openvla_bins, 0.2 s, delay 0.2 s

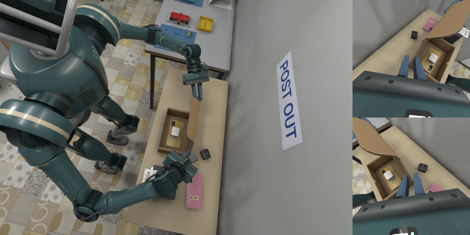R 53 151 721, 41 -22 88, 78 59 -22, 13. L 103 -88 845, 16 95 27, -95 22 -21, 13. Base. Camera 862, 13 -43 -89

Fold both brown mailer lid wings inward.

125 126 129 122 136 155 30 123 128 127 136 114 105 29 128 128 128
